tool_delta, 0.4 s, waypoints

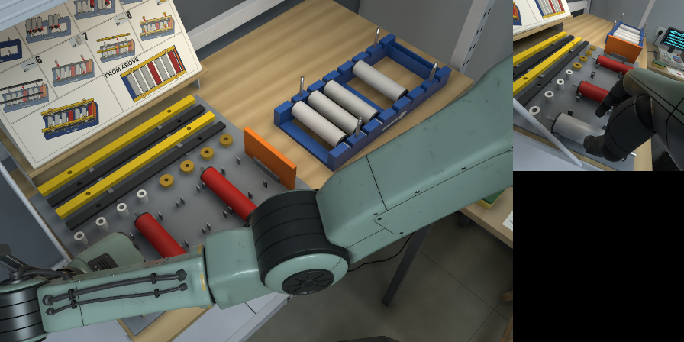R -261 780 381, -23 94 25, 73 0 68, 22, tips 19 27 148, 20 85 150, 8 52 90, -13 49 79. Base. Camera 855, -1 80 61, 100 1 0

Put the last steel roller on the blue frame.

R487498536501501499499t500500500i500500500m500500500r500500500 B500500500
